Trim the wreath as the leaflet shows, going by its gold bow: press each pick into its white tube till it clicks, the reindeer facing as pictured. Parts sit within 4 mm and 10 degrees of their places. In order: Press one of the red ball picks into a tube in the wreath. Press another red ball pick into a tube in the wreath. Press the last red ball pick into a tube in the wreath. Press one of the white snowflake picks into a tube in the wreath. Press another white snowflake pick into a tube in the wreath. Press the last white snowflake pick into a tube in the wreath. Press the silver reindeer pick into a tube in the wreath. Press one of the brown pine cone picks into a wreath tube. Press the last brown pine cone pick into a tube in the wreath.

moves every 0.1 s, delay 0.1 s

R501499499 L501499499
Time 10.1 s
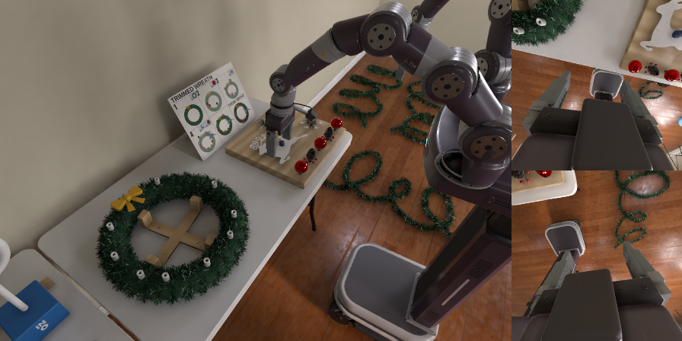C544 R656650548500600501553500585094e667541503 L521658439500600500552500585094e569558412

B500500497
B501501488
B503501476
B504502464
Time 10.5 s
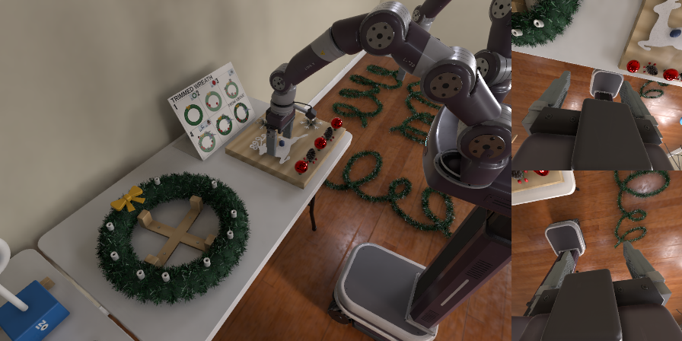C544 R659650548500600501555500584094e669541503 L521657442500600500554500584094e569558413

B505502453
B506503443
B508503434
B508504428
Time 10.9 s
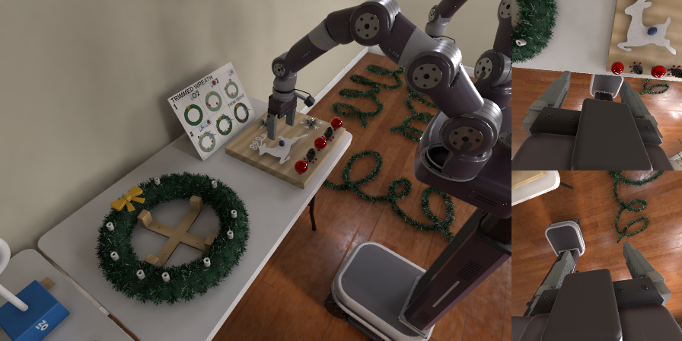C544 R676650548500600501566500575094e678541502 L524657463500600500566500575094e568558426

R500499499 B509504423
B509504420
B509503419
B509503420
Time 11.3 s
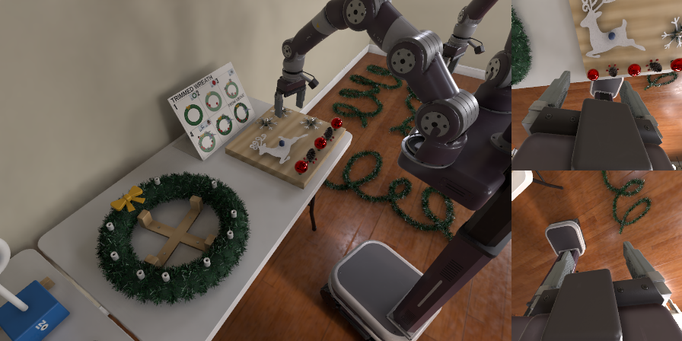C544 R702650543500600501581500558094e693541498 L535658494500600500581500559094e569558448

B509504423
B508504428
B507503435
B506502443
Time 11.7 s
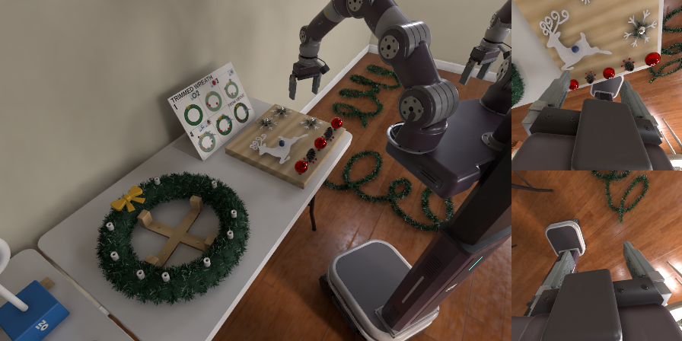C544 R726650533500600501592500539094e708541490 L553658521500600500592500540094e576558469

B505502453
B504502465
B503502476
B501501488
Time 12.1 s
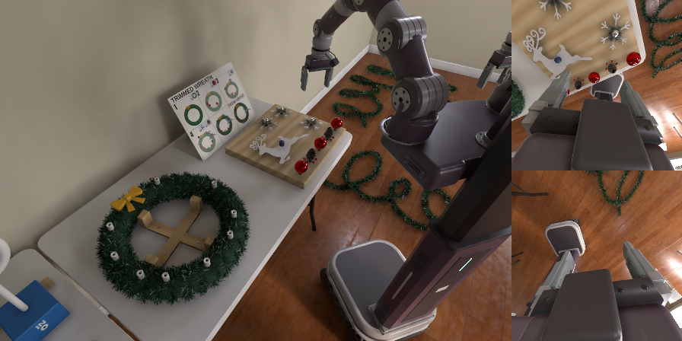C544 R739650525500600501596500527094e717541483 L566657536500600500596500527094e583558483

hold
hold
hold
hold
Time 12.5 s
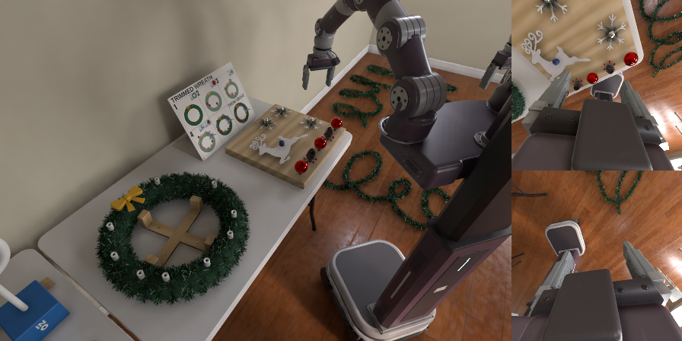C544 R740650524500600501597500526094e717541483 L566657536500600500596500527094e584558484

L506506500500495500500
L512513501500490500481
L516517502500486500500
L518517503500483500500
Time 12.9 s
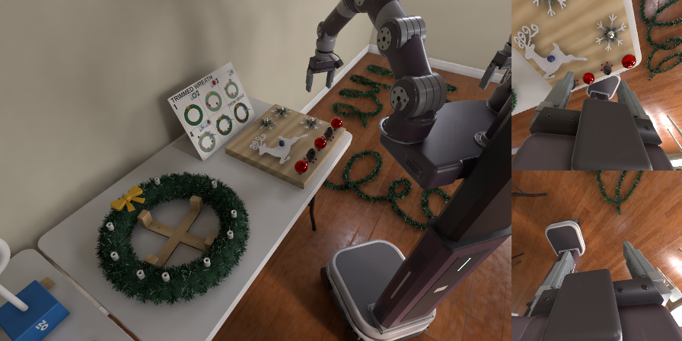C544 R740650524500600501597500526094e717541483 L570661537500600500593500536075e585559485

L517516503500481500500
L516515502501481500500
L514515501501482500500
L513514501500482500500
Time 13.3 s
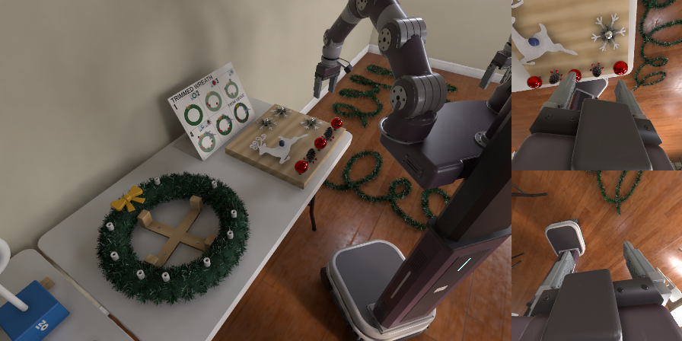C544 R740650524500600501597500526094e717541483 L577668538500600500580500559075e588563488

L512513502500481500500
L513513502501481500500
L513513502501481500500
L512513501500481500500
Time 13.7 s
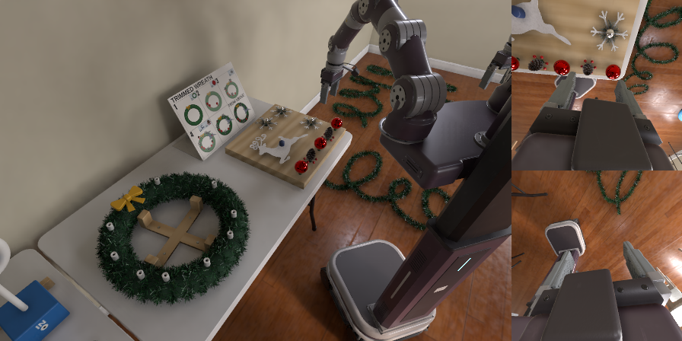C544 R740650524500600501597500526094e717541483 L582674539500600500561500579075e591567491

L513513501500482500500
L513512502501482500500
L513513501501482500500
L513513502501481500500
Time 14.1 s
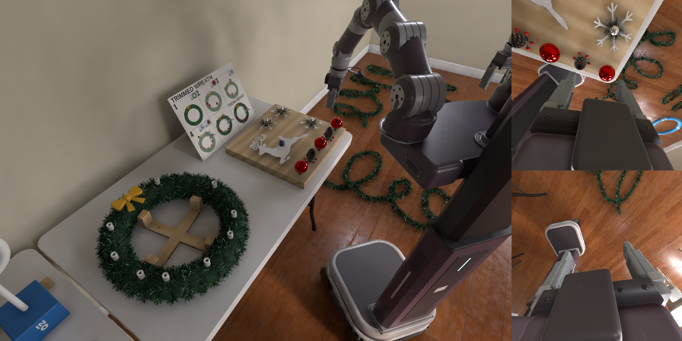C544 R740650524500600501597500526094e717541483 L588680540499600500538500593075e594571493

L513514502500481500500
L514515502500481499500
L516517502501482499500
L517518503501482500500
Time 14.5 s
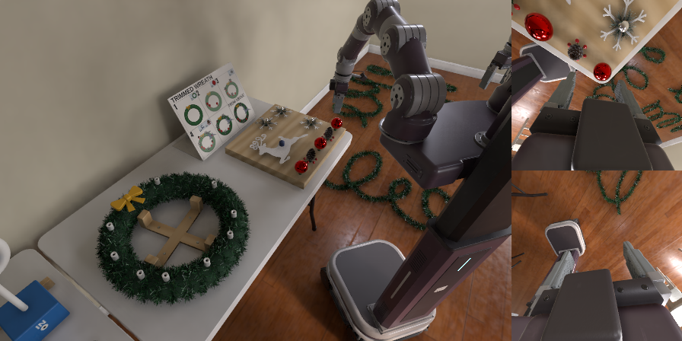C544 R740650524500600501597500526094e717541483 L594687541500600499510501599075e597577495

L516516502500485500500
L513512502500490500500
L508507501501495500500
L502502499501498500500
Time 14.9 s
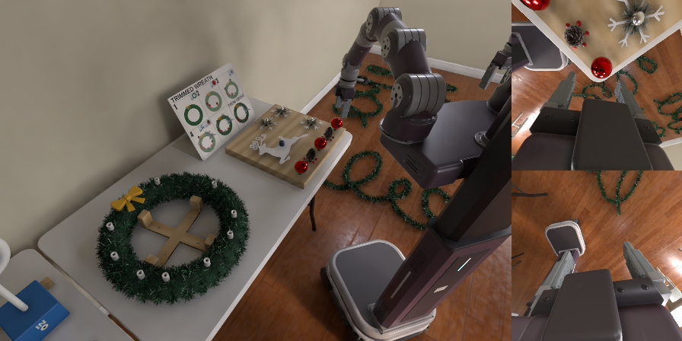C544 R740650524500600501597500526094e717541483 L600693543500600499491501600075e602583497

hold
hold
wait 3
L499499498
hold
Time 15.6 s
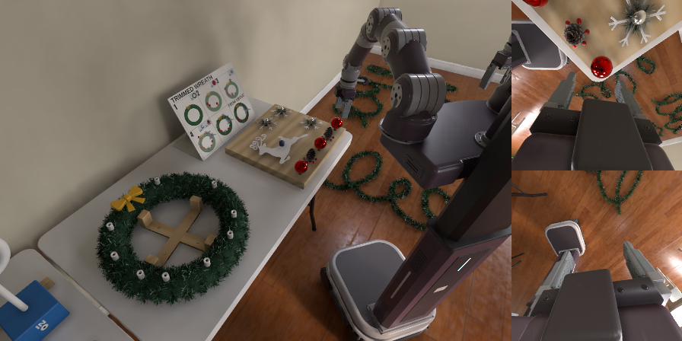C544 R740650524500600501597500526094e717541483 L600693542500600500491500600075e602583497

hold
hold
L499512503
L499525506
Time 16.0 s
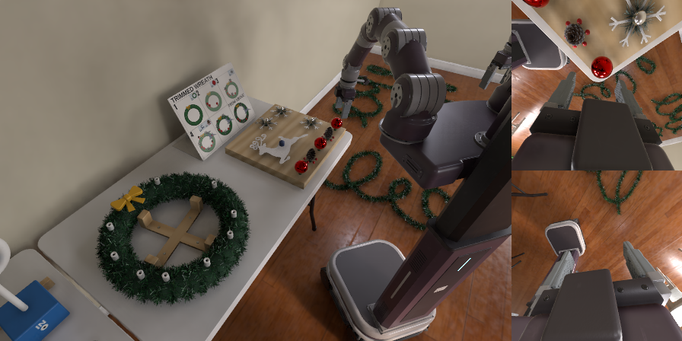C544 R740650524500600501597500526094e717541483 L600694542500600500491500600075e602583497

L499534506
L499536504
L499536501
L499532500
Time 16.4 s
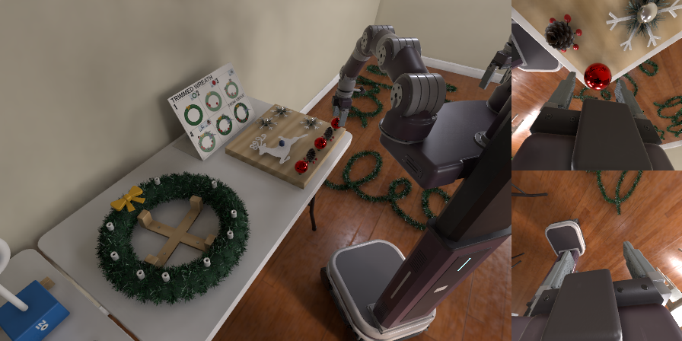C544 R740650524500600501597500526094e717541483 L600708545500600499491501600075e602597499

L499524499
L499517499
hold
L500502500
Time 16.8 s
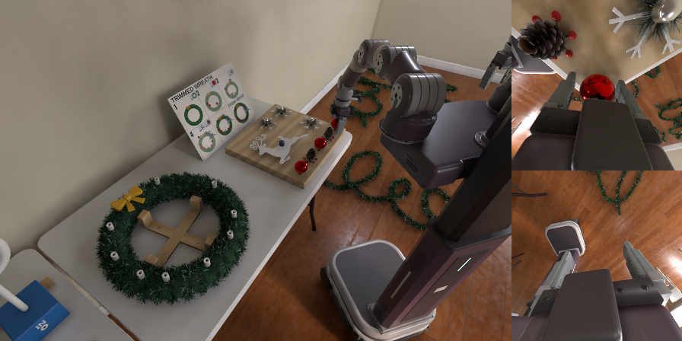C544 R740650524500600501597500526094e717541483 L600718545500600499491501600075e602608499

hold
L500500499500500500460
L499499498500500500460
L499499498500500500460
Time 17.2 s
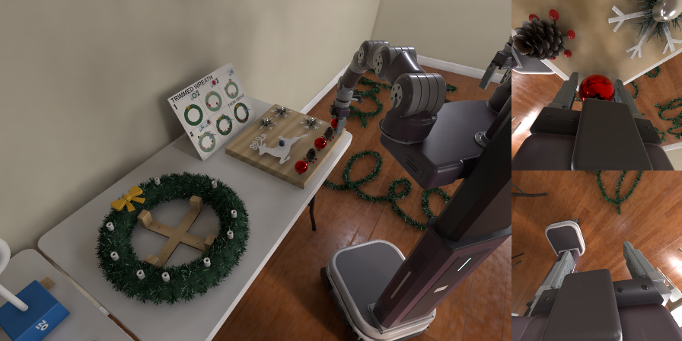C544 R740650524500600501597500526094e717541483 L600718545500600500491500600056e602608499

L499499499500500500490
L500498499500500500490
L500492499500500500490
L499485499
L499476499
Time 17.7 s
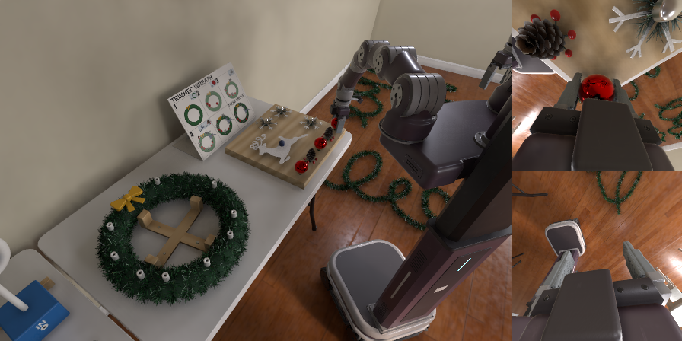C544 R740650524500600501597500526094e717541483 L600717545500600500490500600056e602607499

L499470499
L500470499
L500475498
L500485499
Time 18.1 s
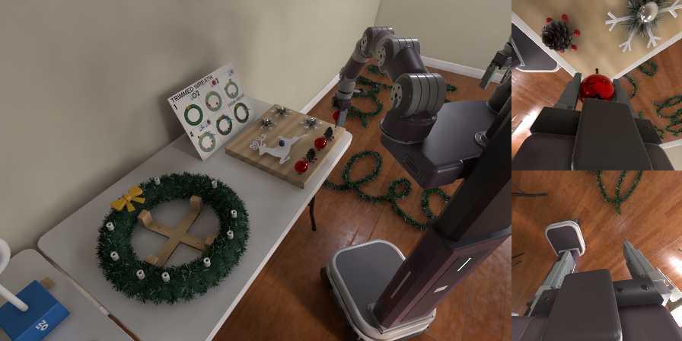C544 R740650524500600501597500526094e717541483 L600706545500600500491500600056e602596499

L499494499
hold
L499499499
L499497498
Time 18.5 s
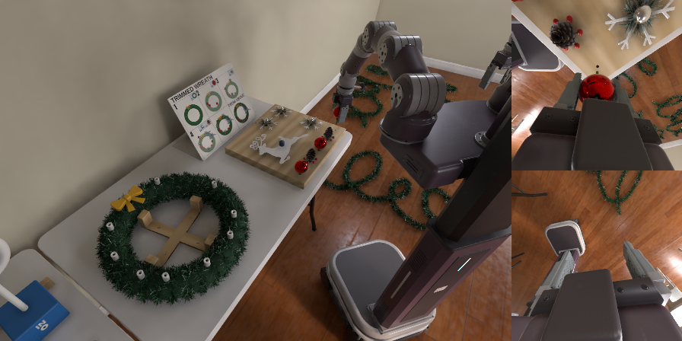C544 R740650524500600501597500526094e717541483 L600702545500600499491501600056e602593499

L496490494
L492481489
L485470479
L479465470
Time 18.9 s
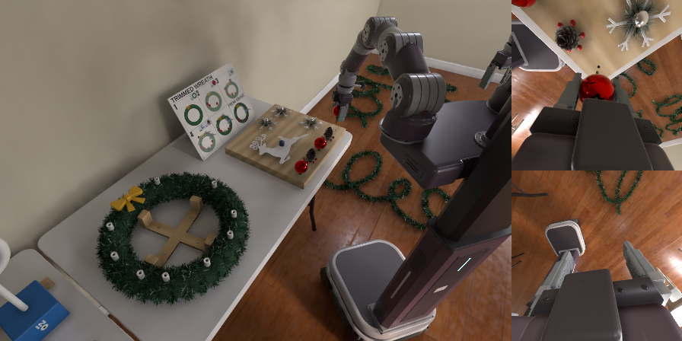C544 R740650524500600501597500526094e717541483 L599699543500600500491500600056e601588498

L473471461
L469482455
L466491452
L466496452499500500500
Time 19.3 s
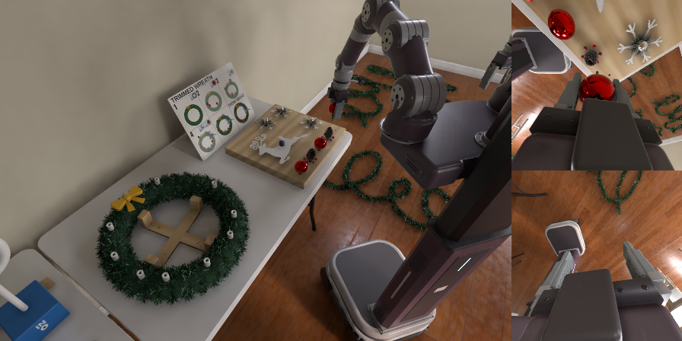C544 R740650524500600501597500526094e717541483 L586687526500600501491499600056e591569490

L465498451
L465498451
L466499450499500500500
L466499451
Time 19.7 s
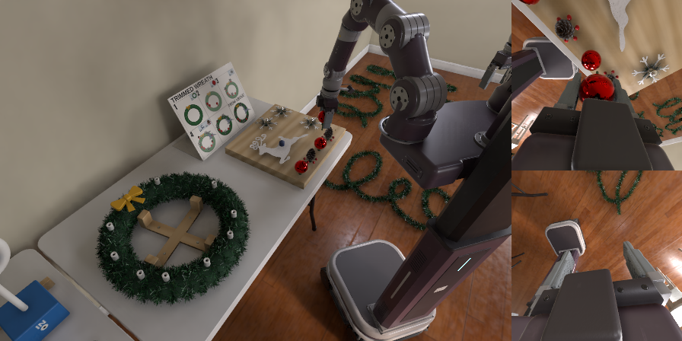C544 R740650524500600501597500526094e717541483 L573686510500600500491499600056e582565484

L465499451
L465499451
L466499451
L466498452
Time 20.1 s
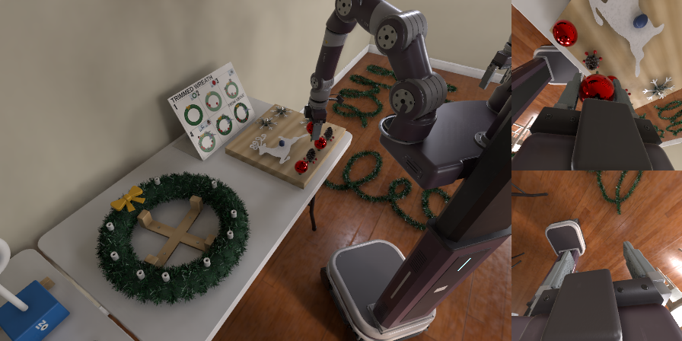C544 R740650524500600501597500526094e717541483 L558686490500600500491500600056e568562474

L466498451
L465499451500500500500
L465499452
L465499451
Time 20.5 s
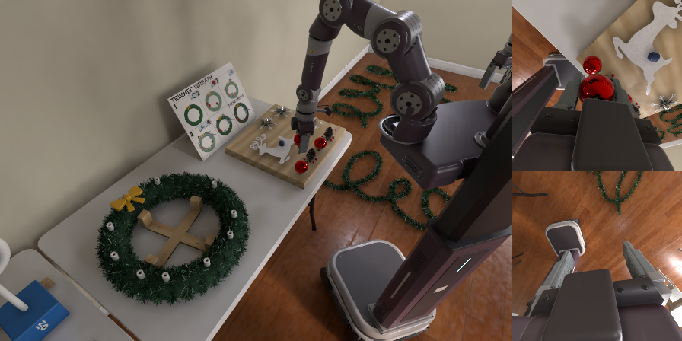C544 R739650524500600501597500526094e717541483 L544686471500600501491499600056e555560461

L466499451
L465499451
L466498451
L465498451
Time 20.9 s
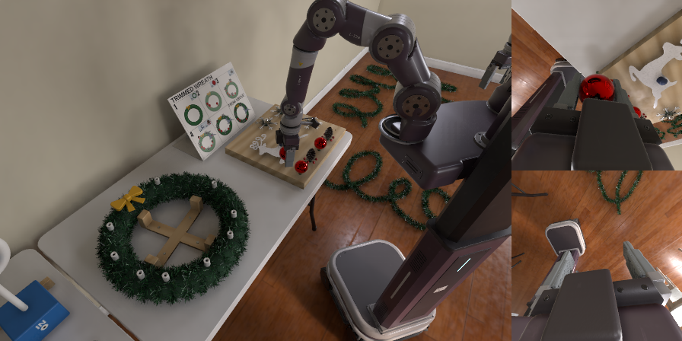C544 R739650524500600501597500526094e717541483 L529685451500600501491499600056e545561444

L466499451
L465499451
L466499451
L466499451
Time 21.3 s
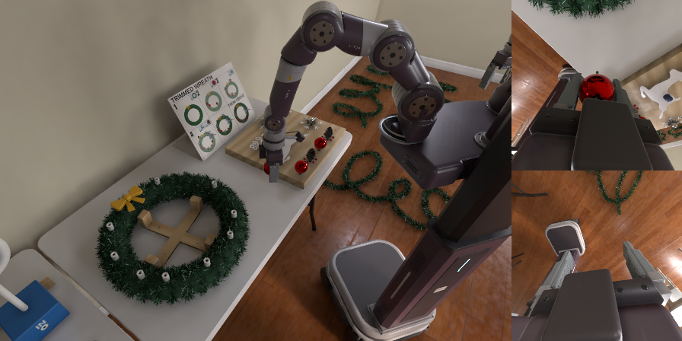C544 R739650524500600501597500526094e717541483 L514685432500600501491499600056e539563428

L466499452
L465498452
L465498452
L466499452
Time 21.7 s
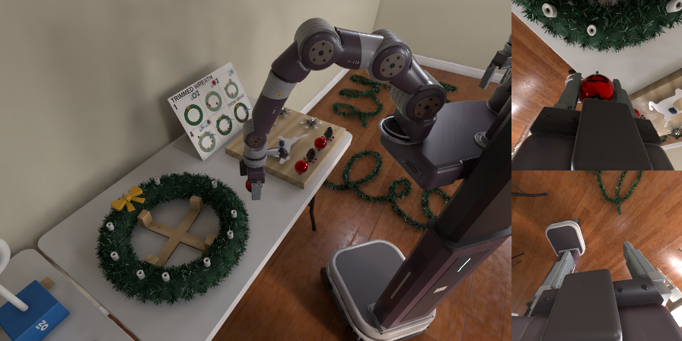C544 R739650524500600501597500526094e717541483 L499684413500600501491499600056e535568415

L468499454
L471499458
L477499467
L485499478
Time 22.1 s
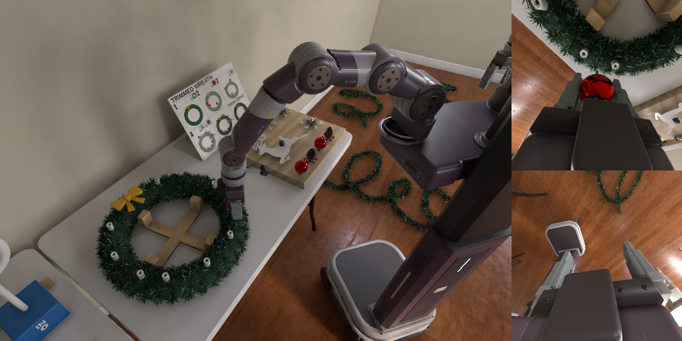C544 R739650524500600501597500526094e717541483 L485684394500600501491499600056e532576404

L492499489
hold
hold
hold
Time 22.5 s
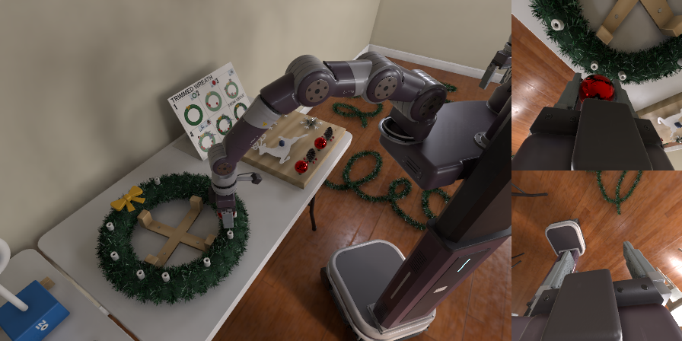C544 R739650524500600501597500526094e717541483 L481684388500600500491500600056e531580401

hold
hold
L502499501
hold
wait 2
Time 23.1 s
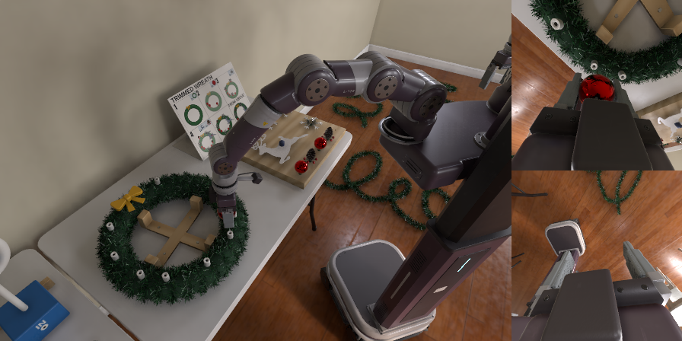C544 R739650524500600501597500526094e717541483 L481684389500600500491500600056e531580401

L502508497
L504517494
L504519495
L502515497
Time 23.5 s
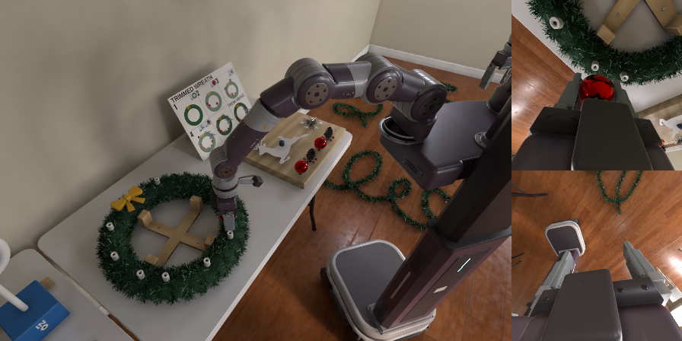C544 R739650524500600501597500526094e717541483 L482688387500600500491500600056e530583400

L499511499
L499508500
L500504499
L503502498
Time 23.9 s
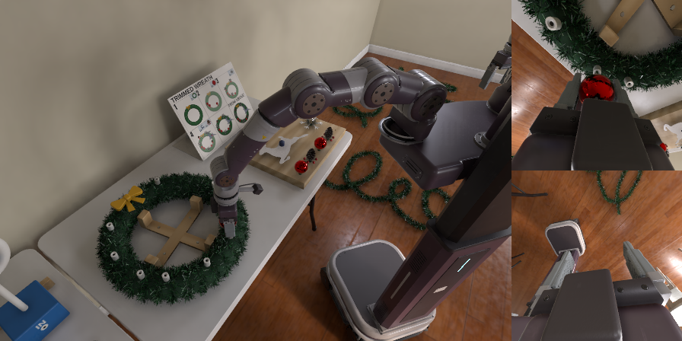C544 R739650524500600501597500526094e717541483 L481693387500600500491500600056e530588400

L505502500
L504501502
L501500503
L499500503
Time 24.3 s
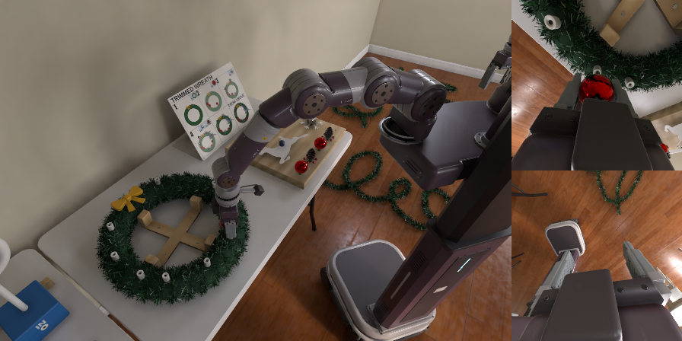C544 R739650524500600501597499526094e717541483 L482694387500600500491500600056e530588400

L498499501
L498500499
L499501498
L502502499
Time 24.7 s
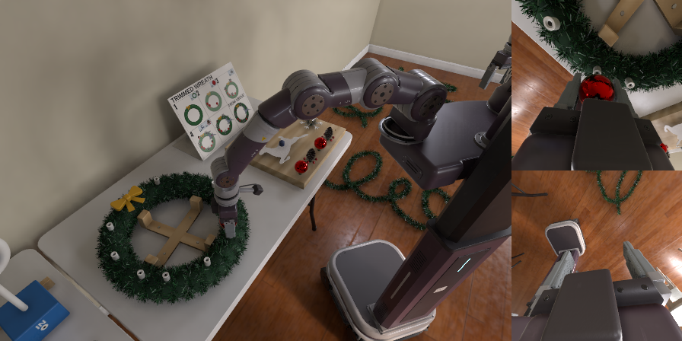C544 R739650524500600501597500526094e717541483 L482694387500600500491500600056e529589400

hold
hold
hold
L501505500
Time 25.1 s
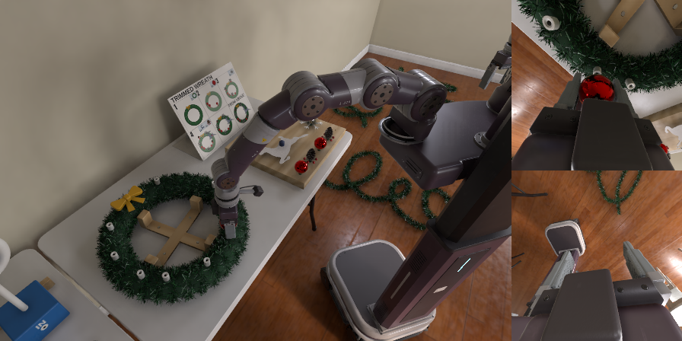C544 R739650524500600501597500526094e717541483 L482695387500600500491500600056e529589400

L501511500
L501513500
L501510500
L501507500
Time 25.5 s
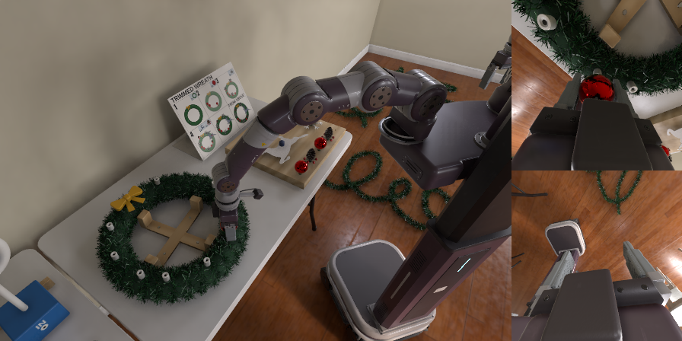C544 R739650524500600501597500526094e717541483 L482699387500600500491500600056e529592400

L502506500
hold
L501505500
L501502500
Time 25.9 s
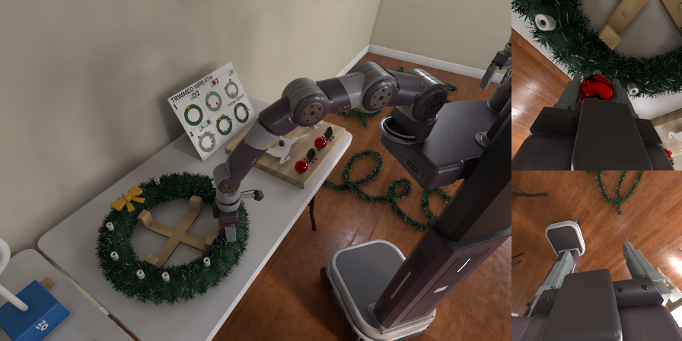C544 R740650524500600501597500526094e717541483 L482700387499600499491500600056e529593400

L501498500
L501495500
L501493500
hold
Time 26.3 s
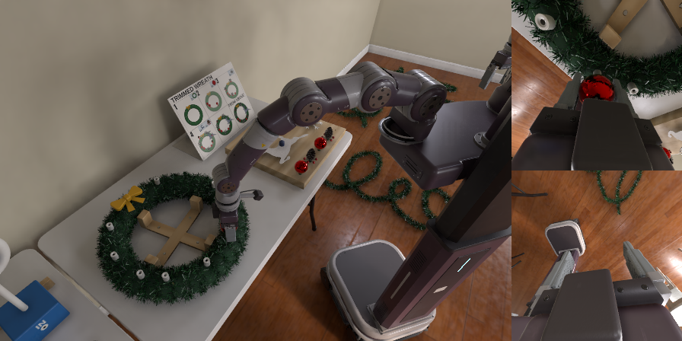C544 R739650524500600501597499526094e717541483 L482699387500600500491500600056e529592400

hold
hold
hold
L500502500
L501506500500500500514
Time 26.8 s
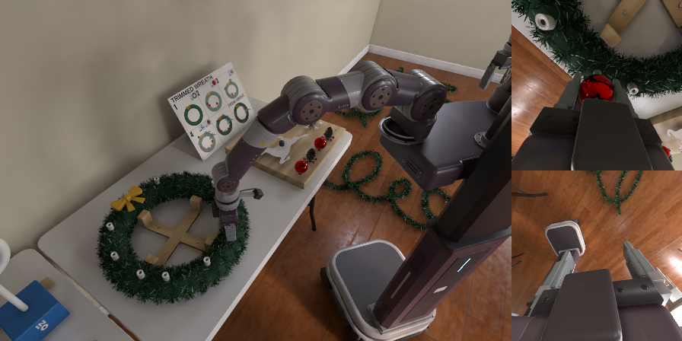C544 R739650524500600501597499526094e717541483 L482699387500600500491500600056e529592400

L501505500500500500513
hold
hold
hold
